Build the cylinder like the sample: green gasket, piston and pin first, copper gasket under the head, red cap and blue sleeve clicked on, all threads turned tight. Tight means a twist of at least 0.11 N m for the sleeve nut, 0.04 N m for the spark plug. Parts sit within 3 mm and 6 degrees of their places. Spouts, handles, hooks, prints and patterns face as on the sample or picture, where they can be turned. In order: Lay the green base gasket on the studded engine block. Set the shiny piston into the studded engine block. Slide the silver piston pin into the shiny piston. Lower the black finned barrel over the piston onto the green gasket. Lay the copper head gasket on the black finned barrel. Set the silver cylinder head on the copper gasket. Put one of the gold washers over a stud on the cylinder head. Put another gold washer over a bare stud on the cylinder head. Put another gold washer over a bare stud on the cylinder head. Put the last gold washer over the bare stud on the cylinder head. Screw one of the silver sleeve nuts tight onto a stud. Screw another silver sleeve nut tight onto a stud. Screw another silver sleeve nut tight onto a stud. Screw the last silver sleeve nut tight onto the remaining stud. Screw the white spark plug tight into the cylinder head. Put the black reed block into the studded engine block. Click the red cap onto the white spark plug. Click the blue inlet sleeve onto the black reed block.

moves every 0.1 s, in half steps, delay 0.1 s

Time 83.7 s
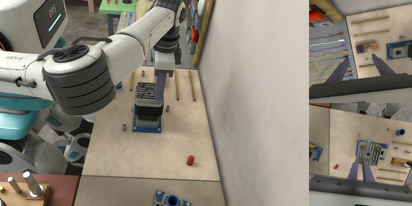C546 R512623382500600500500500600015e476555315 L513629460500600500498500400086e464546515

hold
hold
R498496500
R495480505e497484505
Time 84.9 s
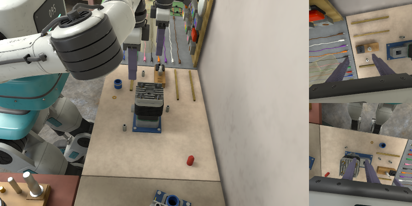C546 R488619402501600500500500600032e478548326 L513629460500600500498500400086e464546514

R437566555e514510556
R447580544
R457588535
R469594526
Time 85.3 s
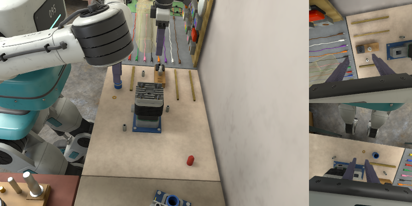C546 R475635413500600499500501600032e481550339 L513629460500600500498500400086e464546514

R481592515
R491576506
R499554502
R500526500
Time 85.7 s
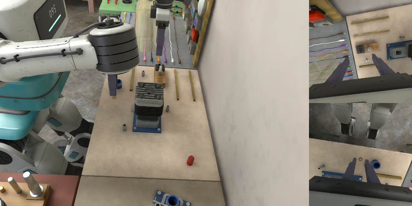C546 R471653416500600500500500600032e484560346 L513629460500600500498500400086e464546514

R500506500
hold
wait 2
R502510500500502500500
R503522497
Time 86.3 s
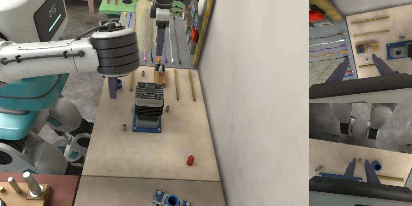C546 R471655416500600500500500600032e485562347 L513629460500600500498500400086e464546514

R501524498
R500518500
R500510502e500502508
R500506500e499496506
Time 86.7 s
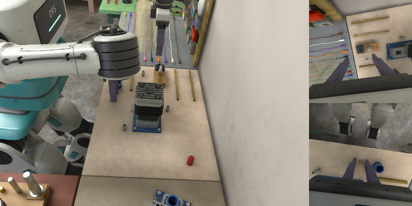C546 R472660416500600500501500600032e485565347 L513629460500600500498500400086e464546515

hold
hold
R500504500500500500475
hold
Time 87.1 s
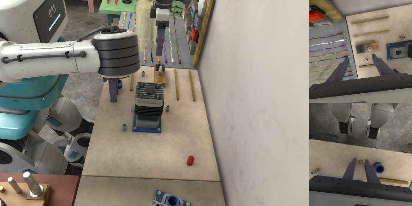C546 R472660416500600500501500600032e485564348 L513629460500600500498500400086e464546515

R500502500
hold
hold
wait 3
R500480500
